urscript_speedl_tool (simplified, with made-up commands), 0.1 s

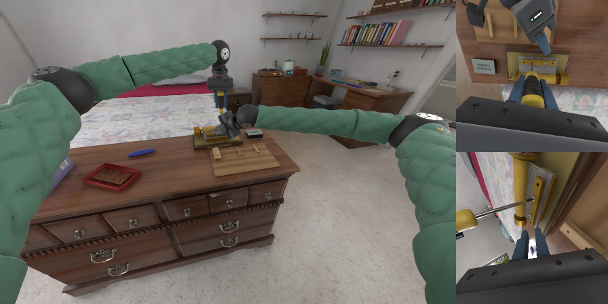R -52 348 658, -61 58 54, 43 82 -38, 14. L -34 243 721, 0 100 0, -100 0 -5, 29. Base. Head -6 35. Camera 461, 0 58 81, 100 0 0

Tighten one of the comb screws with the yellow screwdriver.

right: speedl(in_tool([0.000, 0.000, 0.000, 0.00, 0.00, 0.00]), a=5)
right: rq_move(222)
left: speedl(in_tool([0.005, 0.001, 0.007, 0.01, -0.01, -2.06]), a=5)
left: rq_move(255)
set_base([0.000, 0.000, 0.00])
set_head([0.00, 0.00])
